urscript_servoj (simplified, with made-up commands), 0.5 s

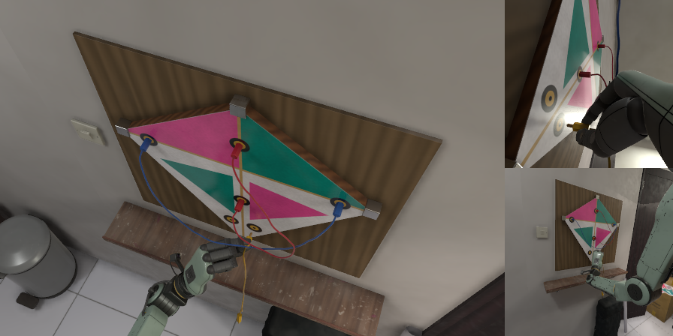R joints 6 4 71 -141 -71 129, 610 -212 1048, 57 -82 4, -3 3 100, 0, tips 22 44 148, 23 70 150, 8 54 76, -13 51 67. Torso joints 725. Camera 204 -341 2106, 50 14 -85, 26 -97 0
servoj([0.0983, 0.0781, 1.2368, -2.4691, -1.2451, 2.2484])
rq_move(255)
set_thumb([0.022, 0.044, 0.148])
set_index([0.023, 0.070, 0.150])
set_middle([0.008, 0.054, 0.076])
set_ring([-0.013, 0.051, 0.067])
set_torso([0.725])

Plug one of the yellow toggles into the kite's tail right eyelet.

servoj([0.0998, 0.1156, 1.1919, -2.4681, -1.2496, 2.2417])
rq_move(254)
set_thumb([0.026, 0.066, 0.140])
set_index([0.025, 0.049, 0.141])
set_ring([-0.013, 0.051, 0.068])
